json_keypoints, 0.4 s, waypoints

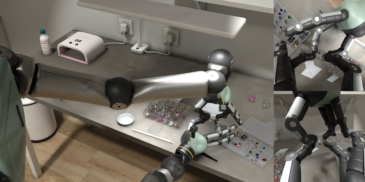R 707 222 85, 81 57 17, 58 -82 0, 18, tips 0 -18 145, 23 85 142, 0 17 146, -23 85 142. L 713 221 98, 0 -1 -100, -96 29 0, 19, tips 0 21 128, 23 -89 140, 0 -16 131, -23 -87 141. Camera 283 -529 860, 17 78 -60, 97 -24 -4
{"right": {"points": [610.1, 154.4, 64.3, 695.9, 237.9, 85.3, 717.7, 206.8, 85.2], "thumb": [0.0, -18.4, 144.6], "index": [23.0, 84.6, 141.8], "middle": [0.0, 17.3, 146.3], "ring": [-23.0, 84.6, 141.8]}, "left": {"points": [712.9, 222.0, 217.6, 694.4, 227.1, 97.5, 731.9, 215.6, 97.6], "thumb": [0.0, 20.5, 128.1], "index": [23.0, -88.8, 140.1], "middle": [0.0, -16.3, 130.5], "ring": [-23.0, -86.8, 141.5]}}

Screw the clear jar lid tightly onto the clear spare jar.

{"right": {"points": [610.1, 153.5, 64.9, 695.5, 237.4, 86.1, 718.1, 205.4, 85.9], "thumb": [0.0, -18.2, 144.3], "index": [23.0, 82.4, 143.2], "middle": [0.0, 18.4, 146.4], "ring": [-23.0, 82.4, 143.2]}, "left": {"points": [713.1, 223.0, 216.1, 702.0, 225.9, 96.0, 725.0, 218.9, 96.2], "thumb": [0.0, 11.7, 124.1], "index": [23.0, -89.9, 139.6], "middle": [0.0, -2.8, 122.8], "ring": [-23.0, -89.2, 139.7]}}
